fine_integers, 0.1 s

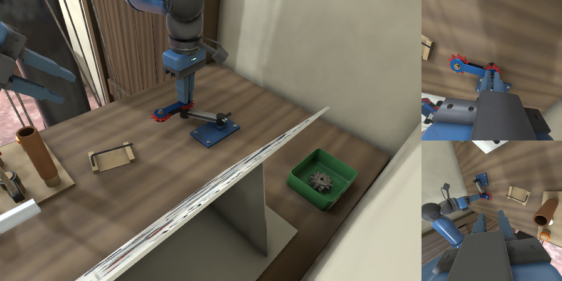R 379 -96 1036, 5 72 -69, 4 -69 -72, 30. L 368 173 900, 0 0 -100, -15 99 0, 7. Base. Camera 808 -184 1276, -51 53 -68, 68 73 6
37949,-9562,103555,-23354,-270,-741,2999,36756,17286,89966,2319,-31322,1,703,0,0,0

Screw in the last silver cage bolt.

37944,-9548,103580,-23353,-268,-737,2999,36747,17292,90068,3297,-31233,2,3003,-4,1,2
